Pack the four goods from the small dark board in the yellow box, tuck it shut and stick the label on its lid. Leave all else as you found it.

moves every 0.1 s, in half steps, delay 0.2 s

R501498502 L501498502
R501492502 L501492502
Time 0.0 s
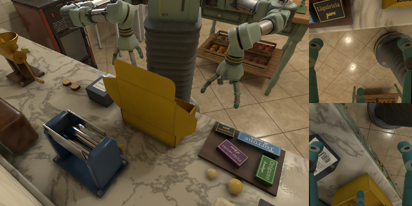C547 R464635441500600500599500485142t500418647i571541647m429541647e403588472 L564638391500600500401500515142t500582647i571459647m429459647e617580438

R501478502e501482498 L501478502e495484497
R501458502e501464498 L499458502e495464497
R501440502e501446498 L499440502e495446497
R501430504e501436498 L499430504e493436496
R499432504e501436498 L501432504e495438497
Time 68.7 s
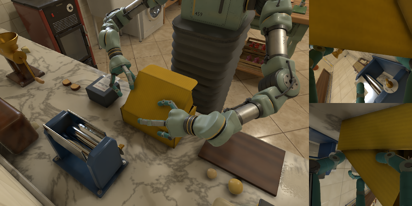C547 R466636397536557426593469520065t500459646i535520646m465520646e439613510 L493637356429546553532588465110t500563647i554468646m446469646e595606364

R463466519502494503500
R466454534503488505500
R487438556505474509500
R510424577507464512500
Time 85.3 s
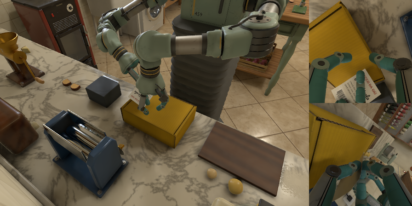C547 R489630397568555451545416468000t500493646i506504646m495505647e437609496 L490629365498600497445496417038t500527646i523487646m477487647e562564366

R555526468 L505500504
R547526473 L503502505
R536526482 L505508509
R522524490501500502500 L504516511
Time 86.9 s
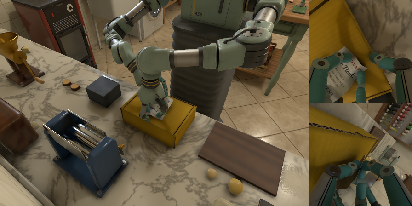C547 R502638388568556452546417468000t500493647i506505646m495505647e444615483 L490642367497600498445497416038t500527646i523487646m477488645e562572367

Lm500498502
Lm499497502
hold
Lm499497503
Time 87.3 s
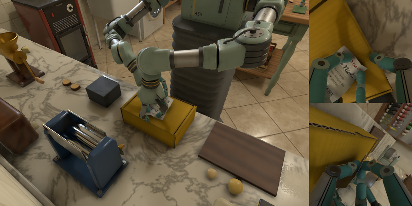C547 R502638388568556452546417468000t500492647i505505646m495505647e444615483 L490642367497600498445497416037t500527646i523487646m478488645e562573367

Rt500507496i493495495m508494495
Rt500501500i500499500m501500500 Lm498497503
Rt500499500i501501500m499501500 Lm498497503
Rt500498499i503501500m498502499
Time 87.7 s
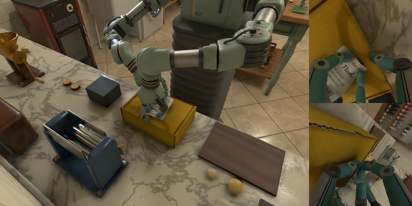C547 R502638388568556452545417468000t500491647i506506646m494505647e444615483 L490642367497600498445497416037t500527646i523487646m478487646e562573367

Rt500498499i504501500m498502499 Lm497497502
Rt500494499i508503500m494504499 Lm497497502
Rt500484499i517508500m487507500 Lm497497502
R500498500500500500500t500483498i514506500m488506500 Lm497497502
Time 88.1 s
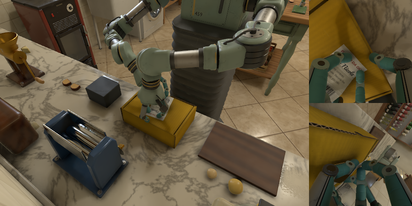C547 R502638388568556452546417468008t500487647i509508646m491507646e444615483 L490643367497600498445497416038t500527646i523487646m478487647e562573367

R498498501t500485498i508503500
Ri502500501m496501500
Rt500496500 Li501500501
R502496499t500499500
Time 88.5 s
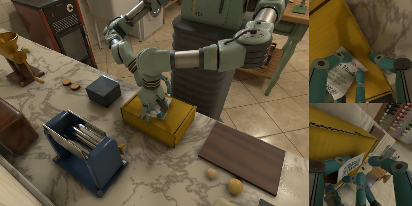C547 R502638388568556452546417468038t500469645i522513646m479513646e444615483 L490643367497600498445497416038t500527646i523486646m477486647e562573367

R503494498t500501501
R503492498t500503501 Li501501501m497497501
Rt500504501
R506492499t500505501
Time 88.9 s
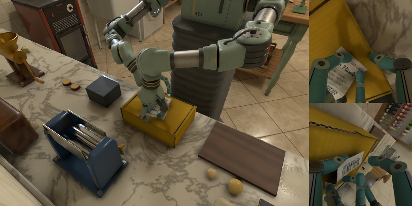C547 R502638388568556452546417468038t500469646i522513647m478512646e444615483 L490643367498600498445497416038t500527646i523486646m477486647e562573367

R509494499t500505501
R512494500t500505501
R515494505 Li501500501m497498501
R515496514t500502500
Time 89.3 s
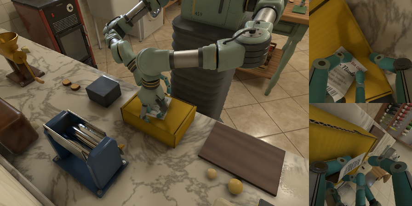C547 R502637388568556452546417468035t500474647i522512647m478512646e444615483 L490643367498600497445497416038t500527646i523487647m477486647e562573367

R519496524 Li502499501
R521498532
R527496538t500501499 Lm498500501
R530496543 Li503499501m498501501
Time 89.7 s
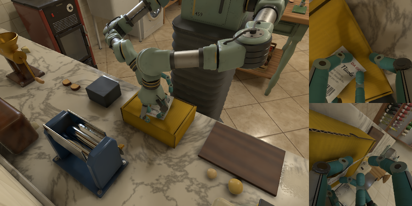C547 R505636390568556452546417468034t500475648i522512647m478512646e444615484 L490643367498600498445497416038t500527646i522487647m476485647e562573367

R527498538t500500499
R523498531t500499500
R514500520
R509498511 Li503498501m499500501
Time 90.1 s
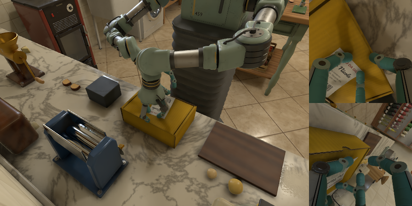C547 R509636396568556452546417468033t500476646i522512647m478512646e443616488 L490643367498600497445497416038t500527646i523487647m476486647e562573367

hold
hold
hold
hold
hold
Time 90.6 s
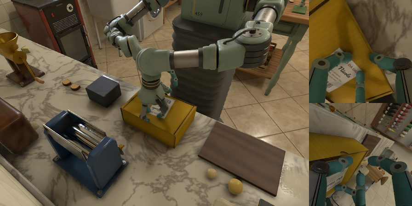C547 R510636398568556452546417468034t500475647i522512647m478512646e443617489 L490643367498600498445497416038t500527646i523487647m476486647e562573367

R502498499 Lm499501500
hold
R502500499 Li502498500
Li502497501
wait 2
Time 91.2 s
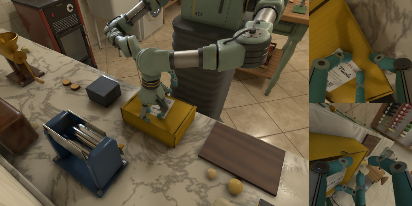C547 R509637398568556452546417468034t500475647i522512647m478512646e443617489 L490643367498600497445497417039t500527646i524487646m476486646e562573367

R497492506 L504502500497500502500m499502501
R488484516 L505500501491500505500e505512497
R477474532 L506496503484500509500
R466464545 L509492504481500511500
R454458557 L515492510483500510500
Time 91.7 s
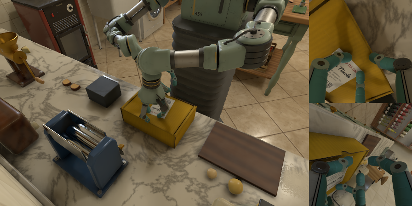C547 R508635399568556452546417468034t500475647i522512647m478512646e443616490 L490643367497600495445494417039t500527646i524486647m476486647e562573367

R442456564 L521494513486500508500m500501500
R428456572 L524500514
R416458579 L520506511i501500500m501499499
R408458584 L515510505
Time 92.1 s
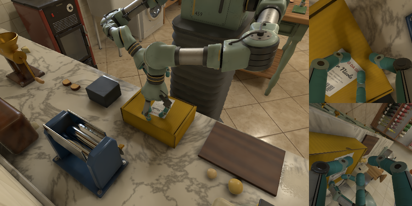C547 R498629409567556452546417468034t500475647i522512647m478512646e437609503 L493642368491599486446483418040t500527646i524485647m475488647e567573364

R403458587 L510512506i501500501m501499500
R402458585 L511512510
R407460579 L512510516500500500500
R426468564 L517510525i501496502m500497501
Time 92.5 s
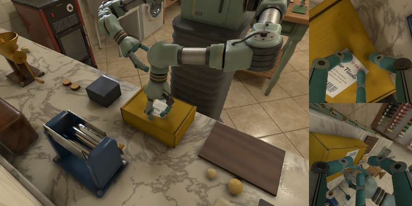C547 R483622423567556452546417468034t500475647i522512647m478512646e434599520 L494642369491598485446482418037t500527646i523489646m477489646e568573364

R448476546 L519510533i501494502m499495501
R472486528 L522510538i502493502m498494502
L524510541i503492502m498493502
L524510541i503491502m497493502
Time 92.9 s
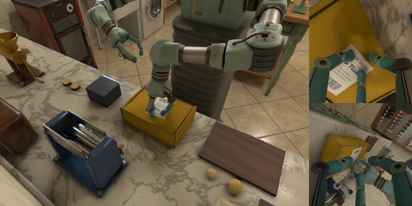C547 R472618432568556452546417468034t500475647i522512647m478512646e434592530 L496643373490598484446482418034t500527646i522491646m479490645e569573363

L525510543i503490502
L524510541i504490503m495493503
L525510543i504490503
L525510543m494493503
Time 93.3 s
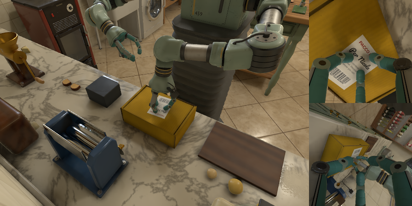C547 R472618432568556452545417468034t500475647i522512647m478512646e434591531 L498643378490598484446482418034t500527646i522489646m480488645e569574363

L525510543i505490503m494493503
L524510541
L523512540m494492503
L522512534i505491503m493492503
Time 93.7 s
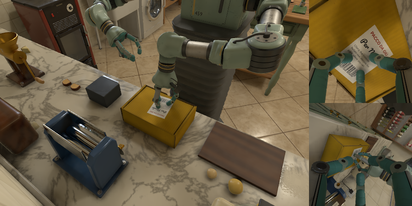C547 R472618432568556452546417468034t500475647i522512647m478512646e434591531 L501643384490598484446482418036t500527646i522487646m478488646e570574363

L518512527i506491503
L514512520
hold
hold
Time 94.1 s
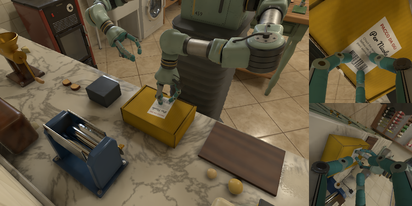C547 R472618432568556452546417468034t500475647i522512647m478512646e434591531 L503643389490598485446482418037t500527646i523486646m478487646e569574363

Lm493492502
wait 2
L505506504
L506500503i506492503m494493503
L507488500
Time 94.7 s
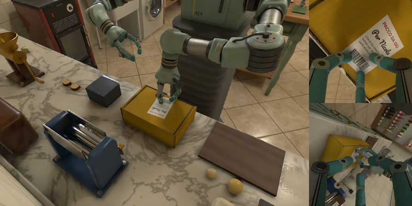C547 R472618432568556452546417468034t500475647i522512647m478512646e434591531 L504643390490598485446482418039t500527646i523486647m476486646e569574363

L512476497i506493502
L522460487m497497501
L536446474i499503499m503504499
L555442459i496507498m505506498
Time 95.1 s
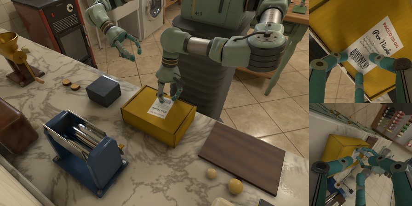C547 R471618432568556452545417468034t500475647i522512647m478512646e434591531 L505641390491598485446483418049t500527646i528479649m471480649e570573363

L572444444i495507498
L583446433m503503498
L590448429m502502499
L593448425
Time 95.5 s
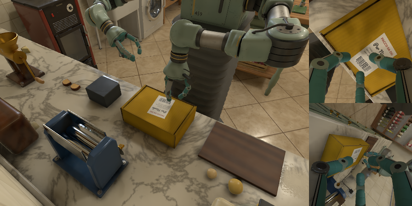C547 R472618432568556452546417468034t500475647i522512647m478512646e434591531 L513632383491598485446482418040t500527646i525485647m475485647e578567359

L592450428
L584452434
L573458443
L555468459
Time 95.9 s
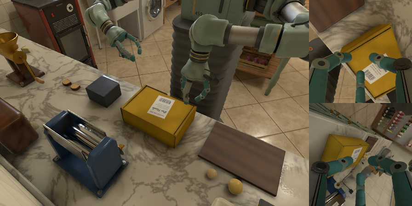C547 R472618432568556452546417468034t500475647i522512647m478512646e434591531 L528625371490598485446482418038t500527646i524486647m477487646e597561355

L538478471
L521488485
L512494493
hold
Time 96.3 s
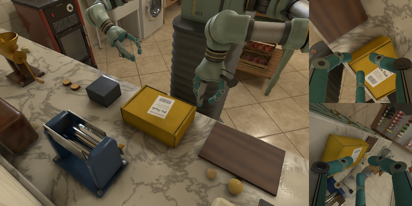C547 R472618432568556452546417468034t500475647i522512647m478512646e434591531 L536620363490598485446482418038t500527646i524486647m477487646e610557355

hold
hold
hold
hold
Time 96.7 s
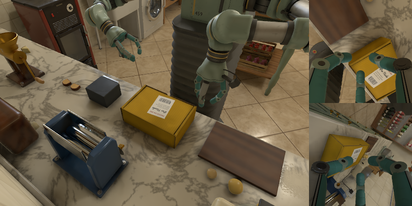C547 R472618432568556452546417468034t500475647i522512647m478512646e434591531 L537619363491598485446482418038t500527646i524486647m477487646e611557355

hold
hold
hold
hold
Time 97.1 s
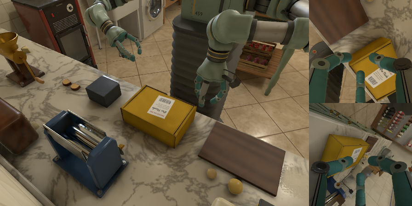C547 R472618432568556452546417468034t500475647i522512647m478512646e434591531 L537619363491598485446482418038t500527646i524486647m477487646e611557355

done
